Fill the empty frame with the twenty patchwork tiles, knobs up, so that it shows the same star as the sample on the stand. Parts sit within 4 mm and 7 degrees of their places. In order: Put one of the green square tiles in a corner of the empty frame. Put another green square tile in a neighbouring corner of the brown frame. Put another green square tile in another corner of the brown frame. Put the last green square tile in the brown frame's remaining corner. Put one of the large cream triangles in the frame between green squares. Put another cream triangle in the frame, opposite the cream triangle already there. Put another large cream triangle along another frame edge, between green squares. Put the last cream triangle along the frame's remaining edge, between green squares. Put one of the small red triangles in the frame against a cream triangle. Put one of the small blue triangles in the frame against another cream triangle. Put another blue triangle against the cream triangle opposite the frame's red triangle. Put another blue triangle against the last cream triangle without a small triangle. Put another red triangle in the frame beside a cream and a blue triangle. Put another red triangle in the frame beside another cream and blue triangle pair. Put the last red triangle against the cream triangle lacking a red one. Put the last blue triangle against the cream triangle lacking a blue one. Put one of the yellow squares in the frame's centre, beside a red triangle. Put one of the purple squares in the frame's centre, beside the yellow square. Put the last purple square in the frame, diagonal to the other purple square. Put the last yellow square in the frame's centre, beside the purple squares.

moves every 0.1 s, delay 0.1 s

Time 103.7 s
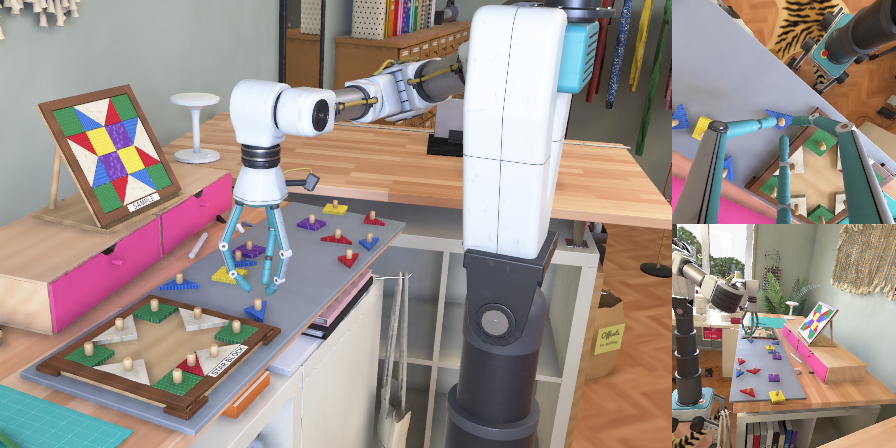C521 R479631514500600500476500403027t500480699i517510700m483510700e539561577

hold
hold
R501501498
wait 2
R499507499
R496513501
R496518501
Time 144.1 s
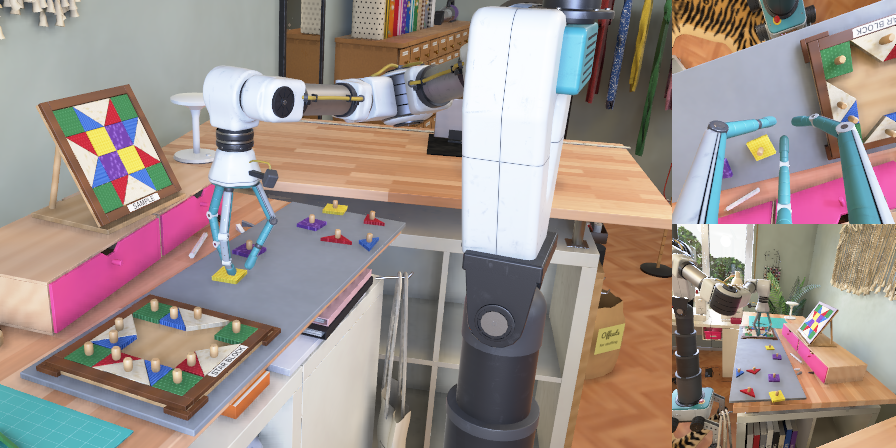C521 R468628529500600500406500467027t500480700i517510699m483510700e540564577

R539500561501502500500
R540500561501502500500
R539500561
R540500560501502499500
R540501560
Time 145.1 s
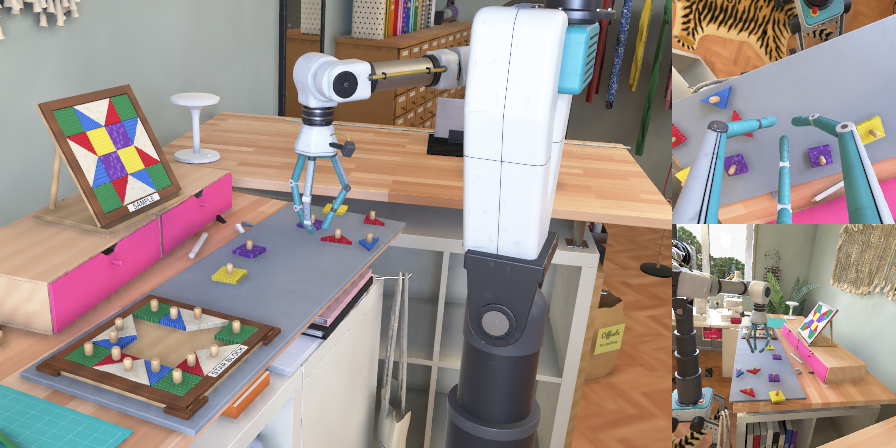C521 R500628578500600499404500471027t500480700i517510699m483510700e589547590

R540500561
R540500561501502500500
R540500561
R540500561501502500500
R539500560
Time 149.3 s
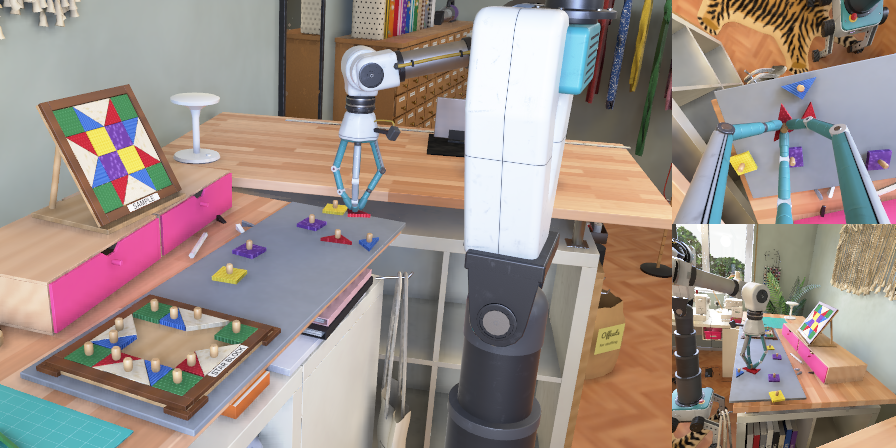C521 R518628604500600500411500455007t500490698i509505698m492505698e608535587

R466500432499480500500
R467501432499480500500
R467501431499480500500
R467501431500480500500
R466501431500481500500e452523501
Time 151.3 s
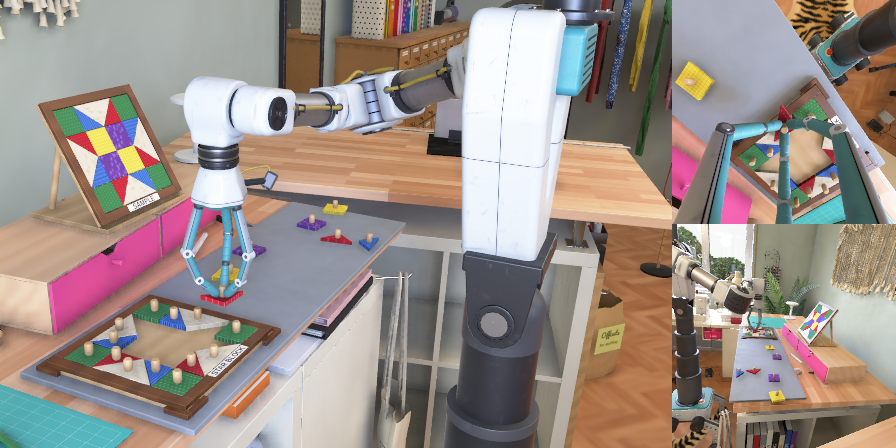C521 R463628501501600500498500400007t500490698i509505698m492505698e523566565

R493517484
R498513492
R500509497
hold
hold
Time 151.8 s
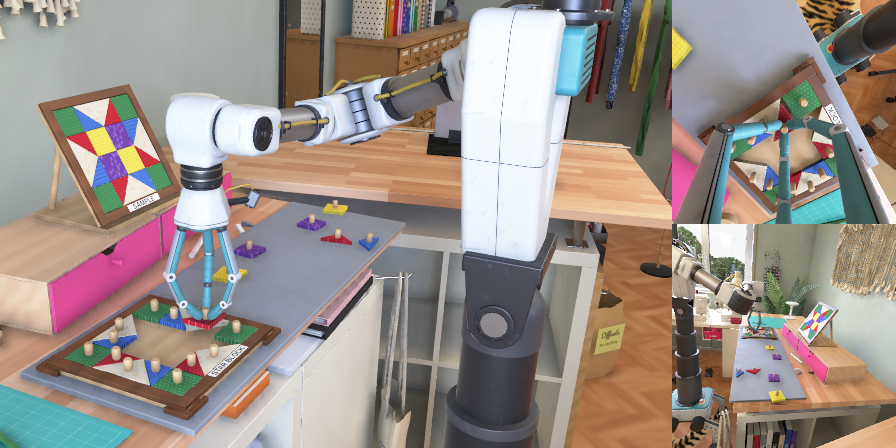C521 R459633494500600499506499400007t500490698i509505698m492505698e518569560

R501501498
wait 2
R502503498
R503506499
R503508499501501499500
R502509499
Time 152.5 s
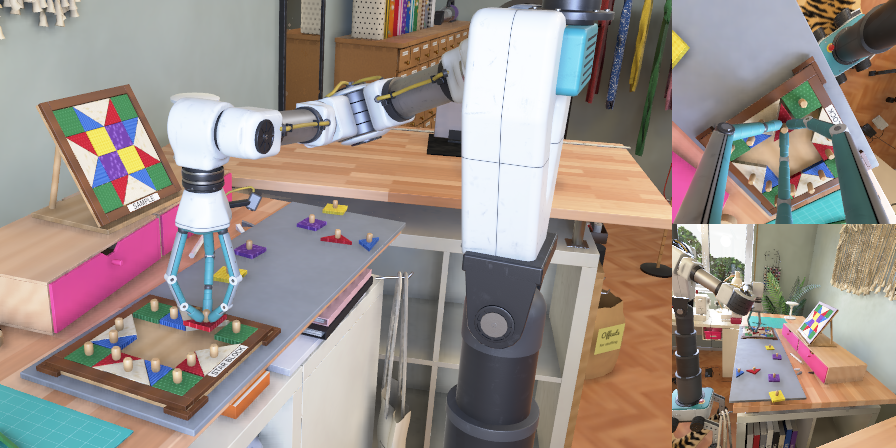C521 R460634494500600499506499400007t500490698i509505698m492505698e519569560

R501509499
R502508499
R503506500
R503504501
R503503501
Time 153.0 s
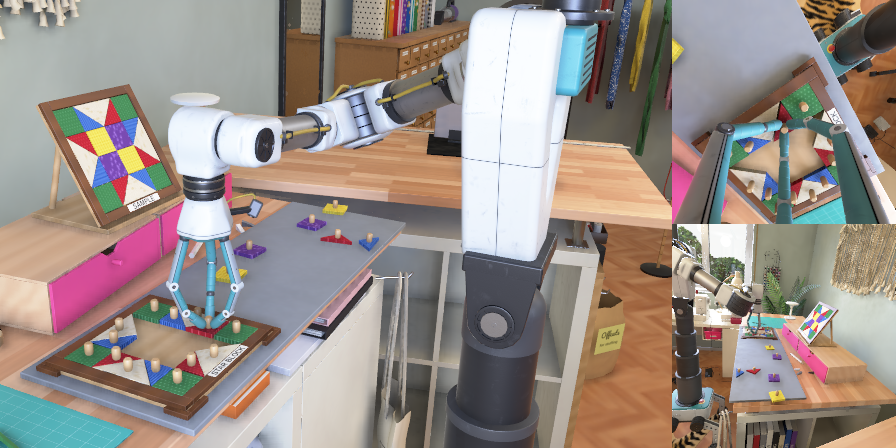C521 R461637494500600500505500400007t500490698i509505698m492505698e519571560

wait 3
Rt500511497i485491494m514491494
Rt500504499i495497498m505497498
Rt500499500i501500500m499500500
Ri501501500m499501500
Rt500498500i501501500m499501500
Rt500498500i502501500m499501500
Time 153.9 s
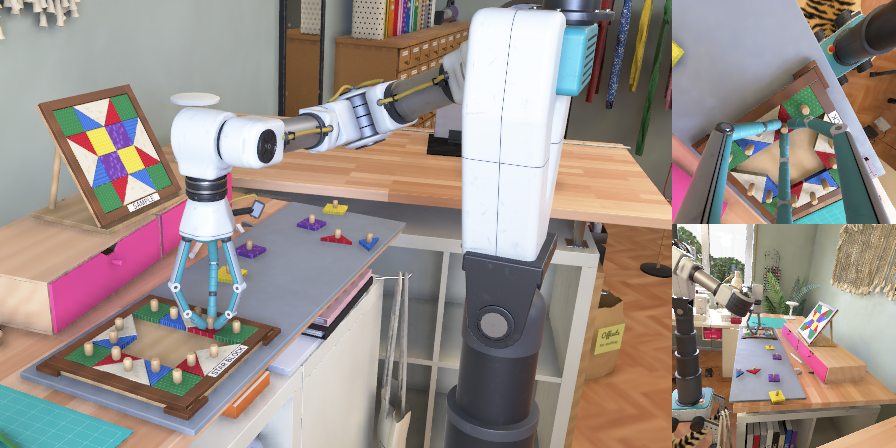C521 R461638495500600500505500400012t500488699i510506699m490507699e520571560

Rt500494500i505502500m495503500
Rt500494500i505503500m494503500
Ri504503501
Rt500498501m498501501
Ri502501501
R500501498i501500500
R500500498
R500497498
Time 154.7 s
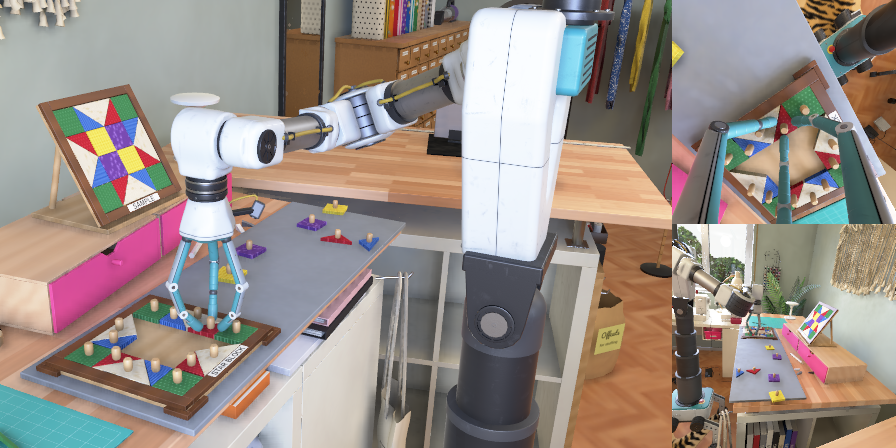C521 R461638495500600500505500400026t500481700i517510700m483510700e520571560

R500492498
R501482500
R503475503t500499500
R508475515
R515481528500501500500
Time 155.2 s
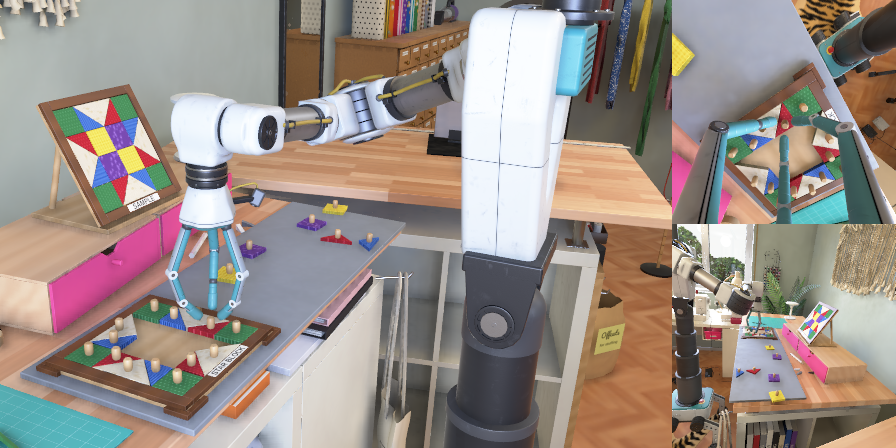C521 R461632496500600500505500400027t500480700i517510699m483510700e520569561

R522489543500502500500
R528495554
R531499560500503500500
R532500563
R533500563501503499500
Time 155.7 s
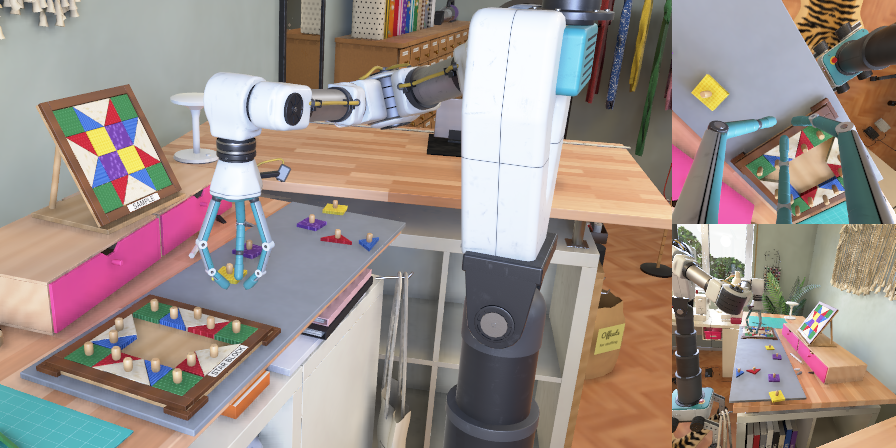C521 R470628515500600499502499400027t500480700i517510699m483510700e533564573

R532500563501503499500
R533500563501503499500e570474530
R533501563501503499500
R532500563500503500500
R532501563500503500500
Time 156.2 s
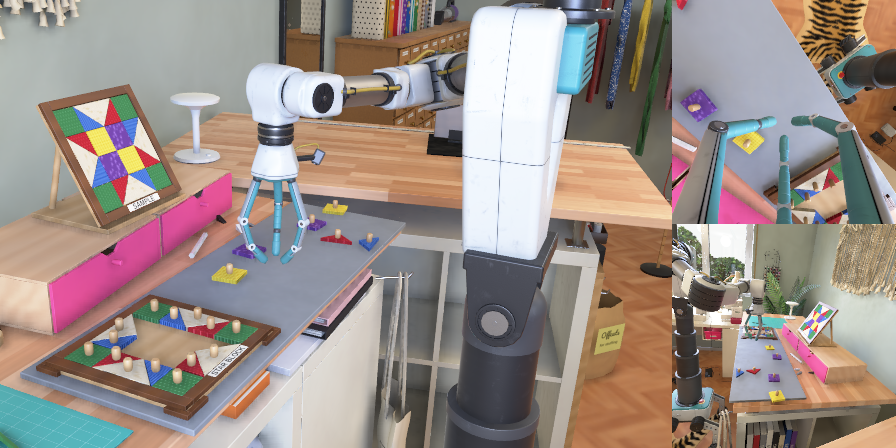C521 R483628541500600500498500400027t500480700i517510699m483510700e558557585

R532500564500503500500
R533501564501503499500
R533500564501503499500
R532500563501503500500
R532500563501503500500
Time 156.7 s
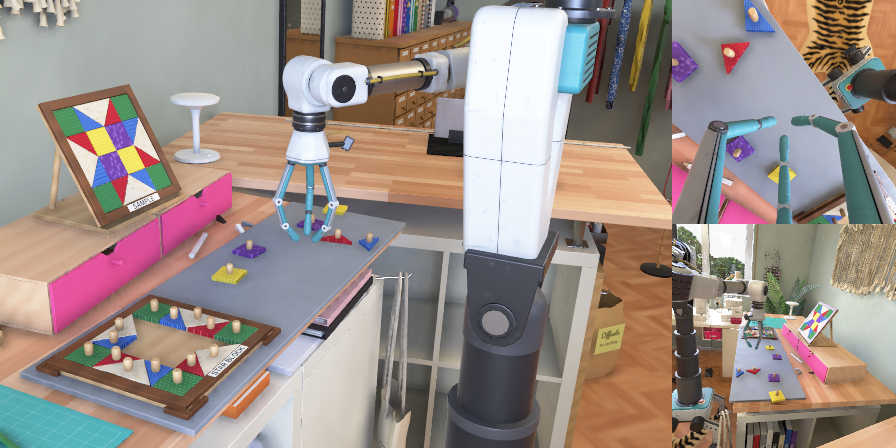C521 R496628567500600500494500400027t500480700i517510699m483510700e582548590

R532501563501503500500
R531501560
R528502555500502500500
R521505541500502500500
R515507526
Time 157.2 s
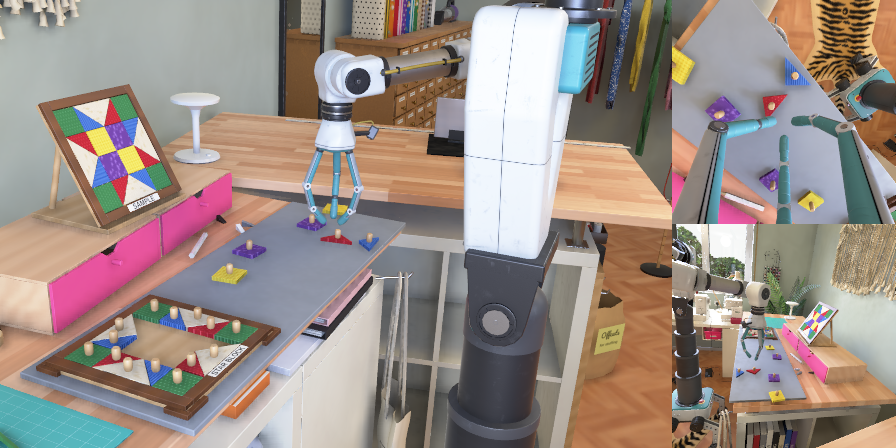C521 R508628591500600500491500400027t500480700i517510699m483510700e599540589

R508507512
R503506504
R501503500
hold
hold
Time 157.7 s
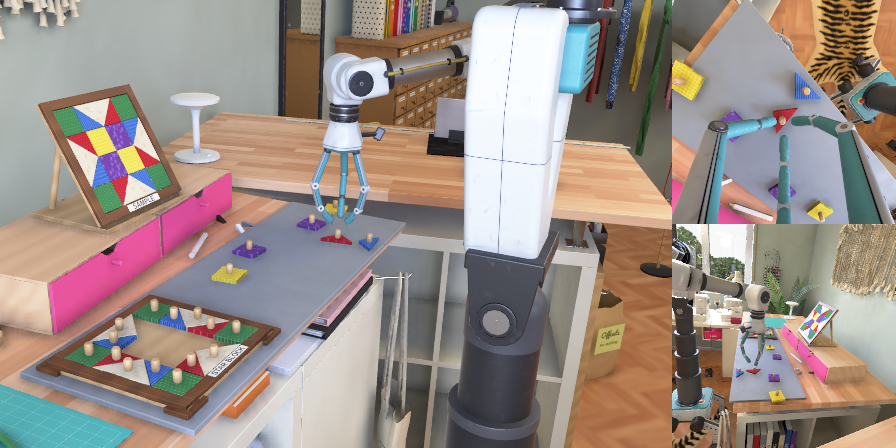C521 R511630596500600500490500401027t500480700i517510699m483510700e602538589

R499507500
R498514502
R499520502
R500522500t500503500i498499500m503498500
R501519498t500506500i496498500m505497500
R500515498i496498500m505497500
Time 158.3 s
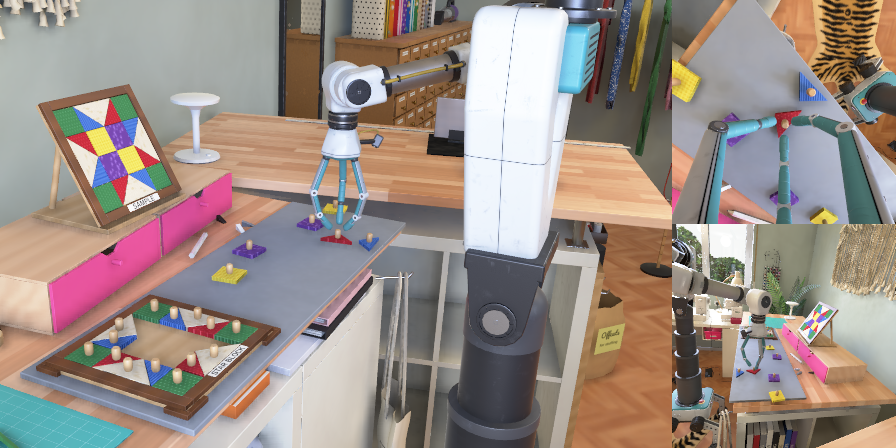C521 R510635597500600499489499401026t500480700i517510699m484510700e601540589

Rt500506500i496498500m505497500
R500506498i496497500
Rt500504499i496497499m505497499
R501501498t500509496i489493495m512493495
Rt500501500i498499500m500500499
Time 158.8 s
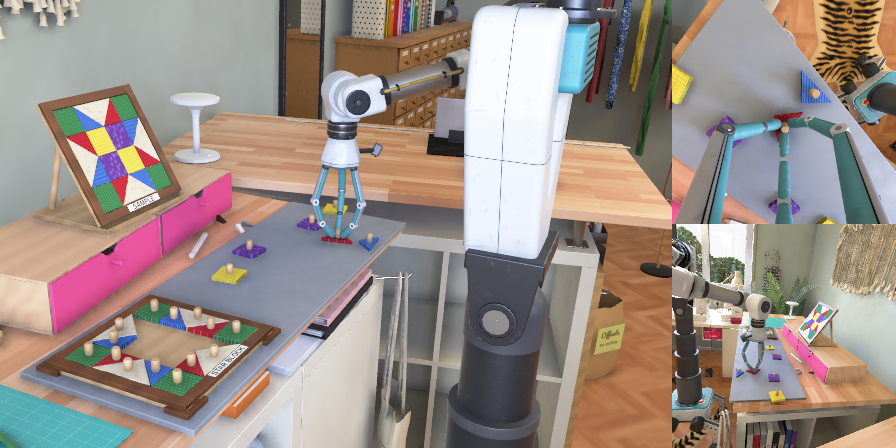C521 R510639597500600500490500401011t500489700i511506700m491506700e600541589

Rm499500500
Rt500502500i497498499m504497499
Rt500507497i491495496m511494496
R500500498t500505498i494497497m508496497
R500496498t500503499i495498498m506497498
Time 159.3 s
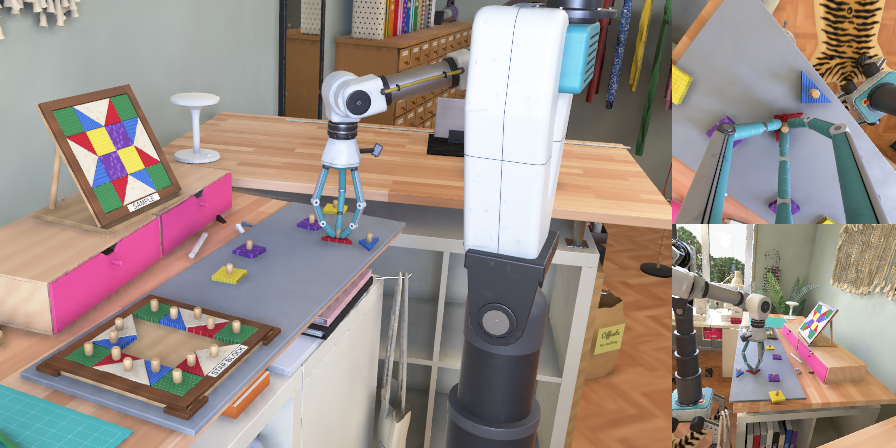C521 R510639597500600500490500401009t500490699i510506699m491505699e600541589

R500490498t500503499i494497498
R500479496t500504499i493496498m507496498
R497471493501501500500
R490471483500504499500t500504498
R480477471500507499500i494497498m506497498
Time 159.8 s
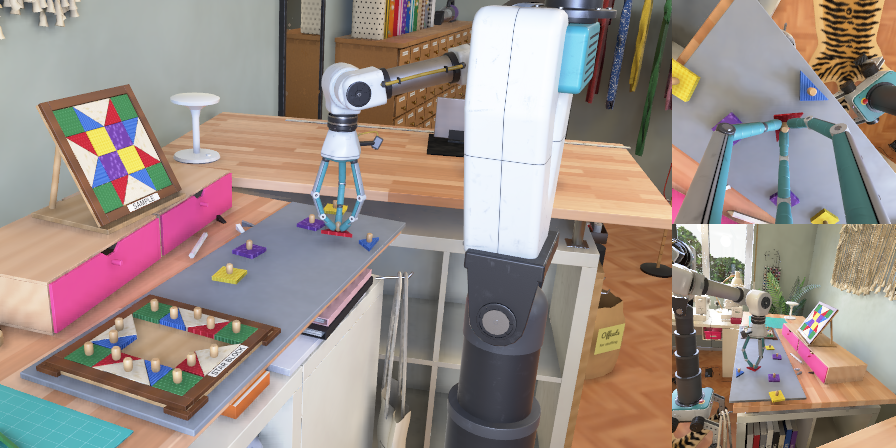C521 R510634597500600500489500401009t500489699i510506699m492505700e601539589

R470487457500511499500t500503499i495497498m505498498e466512505
R463494447500513499500t500504499i494497498m506497498
R459498442500515500500t500505499i492496497m508496497
R457500439500515500500t500506498
R457501438500516500500
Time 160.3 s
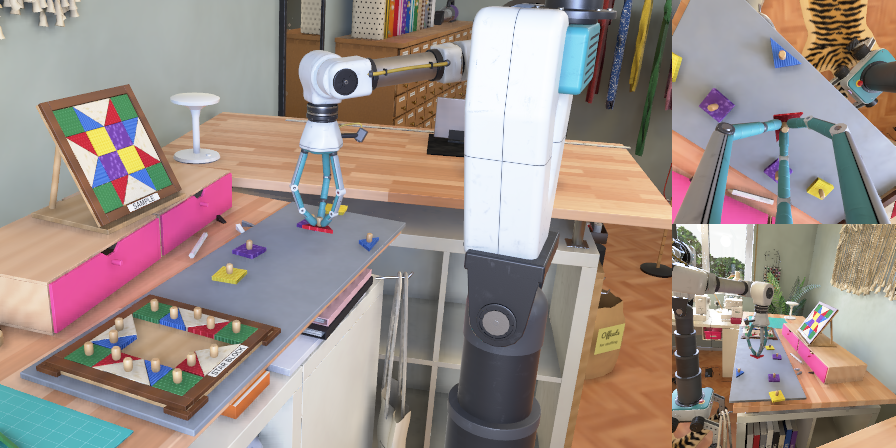C521 R499628582500600500476500403009t500490699i510506699m492505700e590544590

R457501438500516500500t500505498i493496497
R456501438500516500500
R456500438500516500500
R457501438500516500500i492495497m509496497
R457501438500516500500t500506498i491494496m510495496e443515483
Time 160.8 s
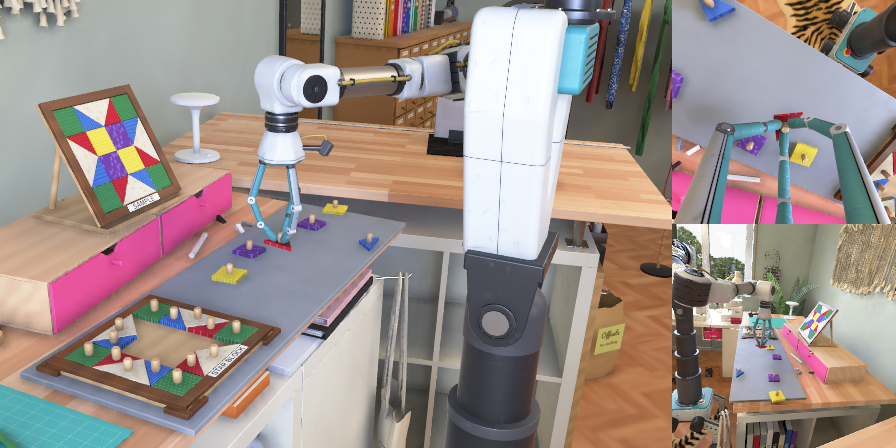C521 R481628559500600500455500411008t500490699i510506699m492505700e567554588

R457501438500515500500i490494496
R457500438500515500500t500507498
R457500438500515500500
R457500438500516501500m510494496
R457501438500516501500
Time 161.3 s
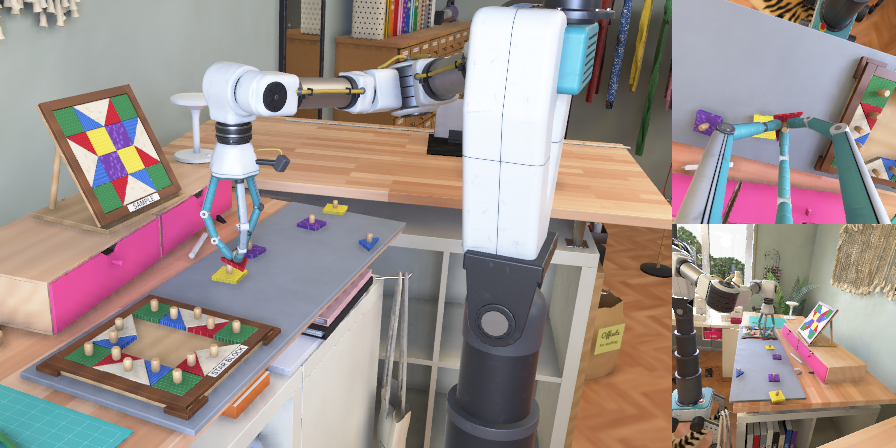C521 R463628535501600500437500422008t500490699i510505699m492505699e541561579

R457501439500516501500
R457501439500516500500
R458501439500516500500
R460503442500515500500e459501461
R463506447500513501500
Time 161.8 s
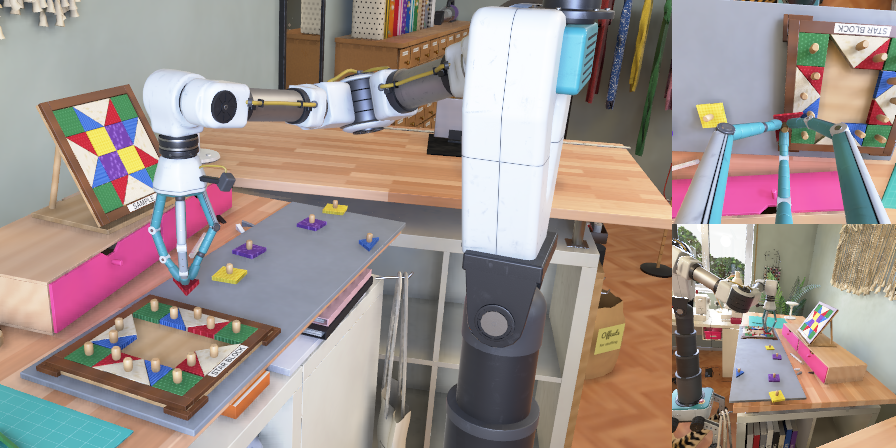C521 R446628512501600500422500438008t500490699i510505699m492504699e519565562

R472511459500510501500
R482517472500507501500t500506498m509495496
R492517485
R497514493
hold
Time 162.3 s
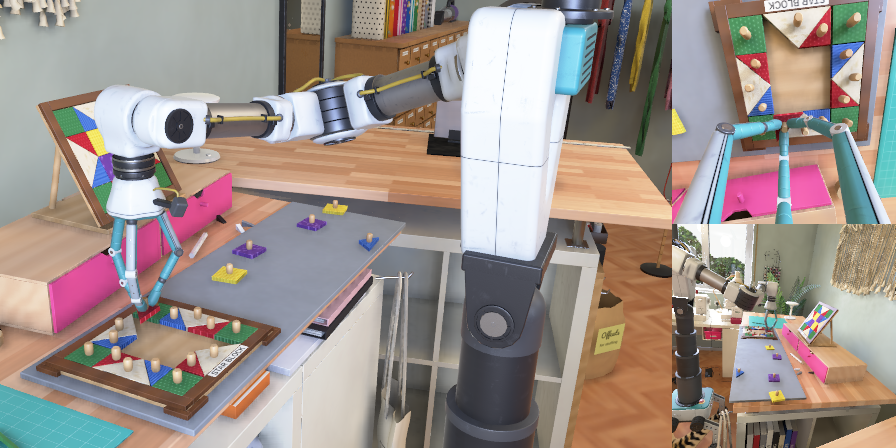C521 R435632497501600500414500449008t500490699i510505699m492504699e508567548

Rt500507498m511495496
R501502498
Ri489494496
hold
Ri490495496m510495496
Rm509495496
Rt500506498
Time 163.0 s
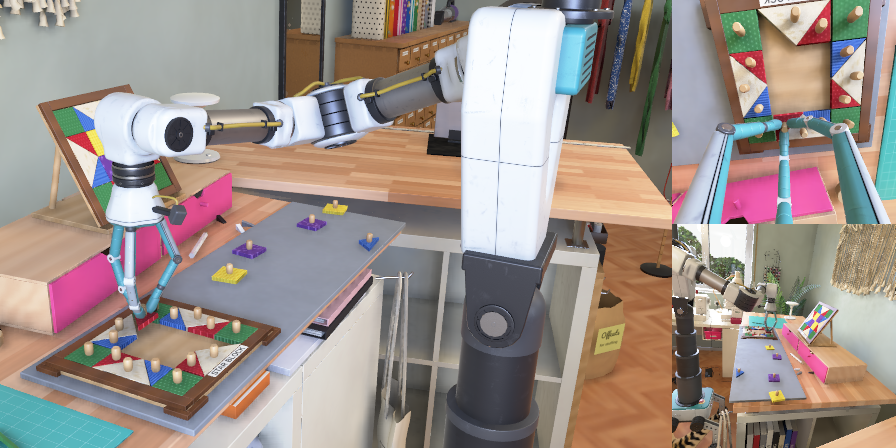C521 R435634496500600500414500449008t500490699i510505699m492505699e508568548

hold
R501503499
R502505499
R502508499
R501509499
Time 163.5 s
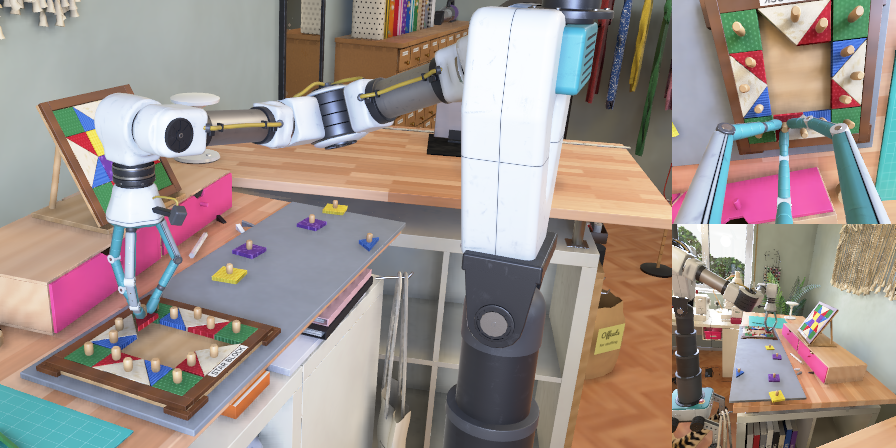C521 R435635496500600500414500449008t500490699i510505699m492505699e508569548

R500509499
R499508500
R498506501
R498504501
R499503501
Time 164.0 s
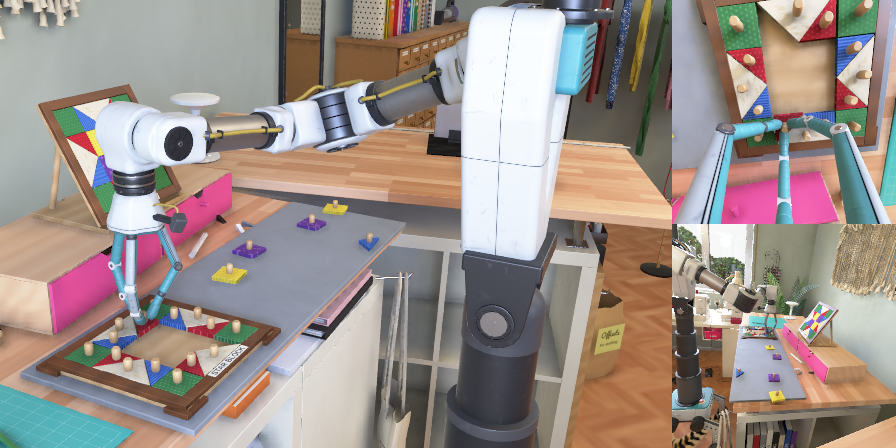C521 R434637497500600500414500449008t500490699i510505699m492505699e509570548

hold
Rt500507497i489494496m510495496
hold
Rt500508497m511494496
Rt500509497i486492494m513493495
Rt500508498i489493496m511494496
Rt500503499i496498499m504498499
Rt500499500i501500500m499500500
Rt500498500i501501500m499501500
Rt500498500i501501500m498501500
Rt500498500i502501500m498501500
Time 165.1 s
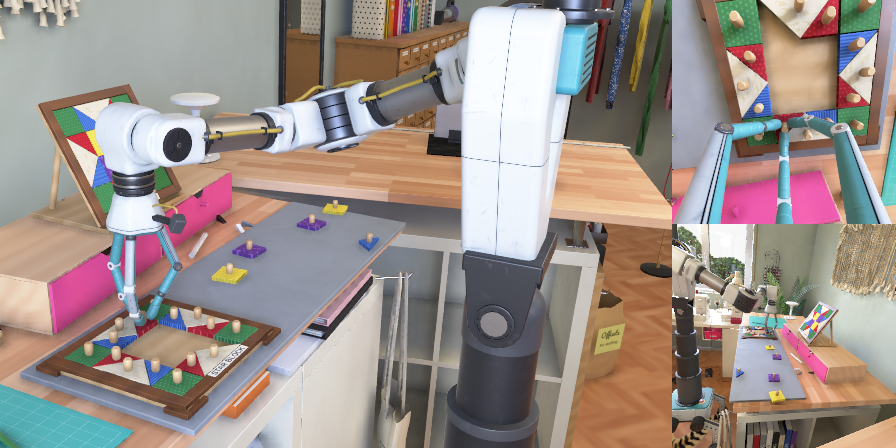C521 R434638498500600500414500449011t500489699i512506699m491505699e509570548

Rt500494500i505503500m493504500
Ri506504500m493504500
Rt500495501i504503500
Ri501501500
hold
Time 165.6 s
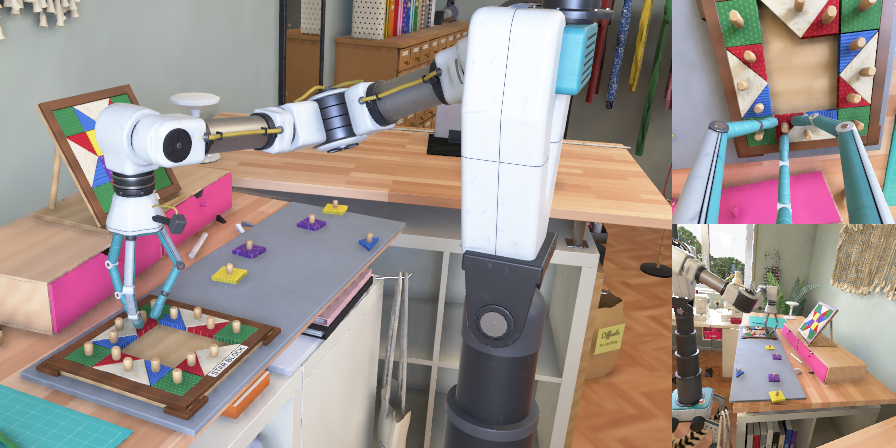C521 R434638498500600500414500449026t500482699i518510699m484509699e509570548

R500500497
R501500496
R501497496
R501492497
R502482499
R504474503
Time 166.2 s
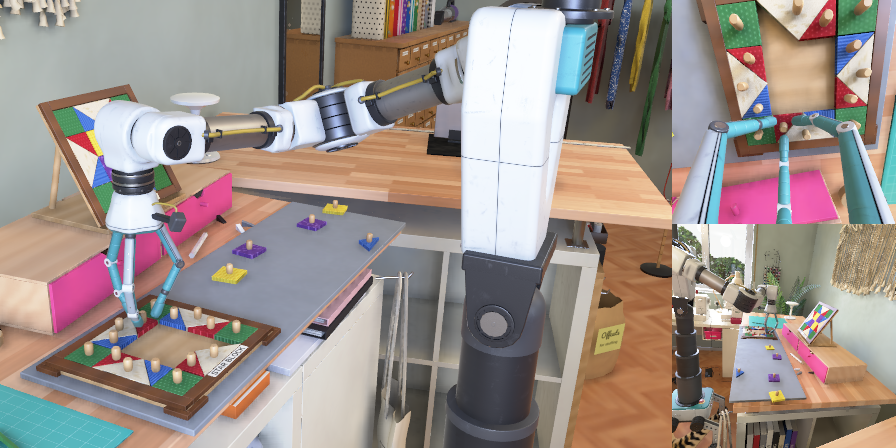C521 R434636497500600500414500449027t500481700i518510699m483510699e508570548

R513475512501498500500
R523480522501497499500
R535488533500495499500
R543494542500494499500
R548499547500494500500e554493553
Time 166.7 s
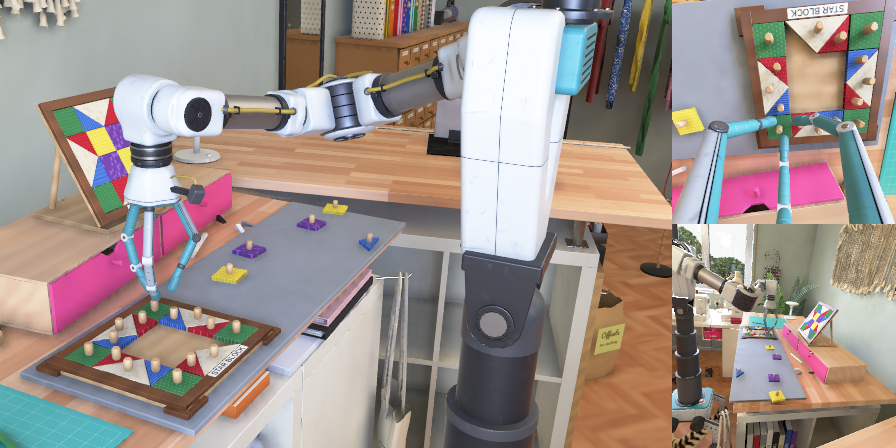C521 R441628505500600500416500446027t500481700i518510699m483510699e512566555

R550500549500494500500
R551501549500494499500
R551501549500493499500
R550500549501493499500
R550500549501493499500
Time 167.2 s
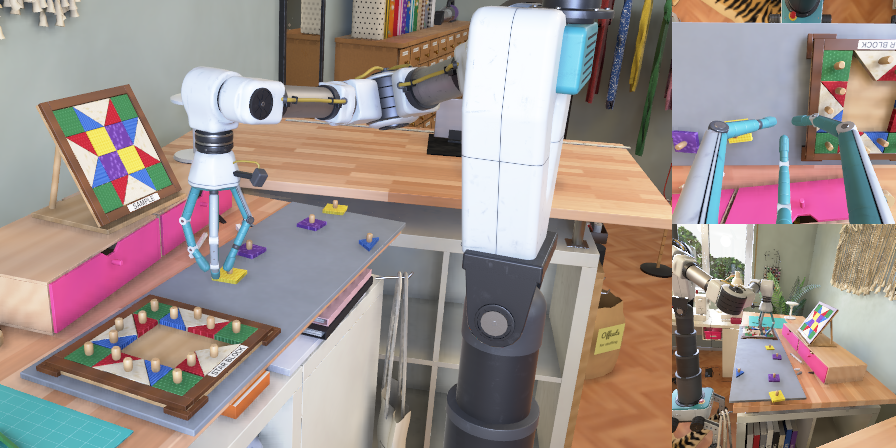C521 R461628525499600499421499439027t500481700i518510699m483510699e533565573

R550500549501494499500
R550501549500494499500
R551501549500494499500
R551501549500493499500
R550500549501493499500
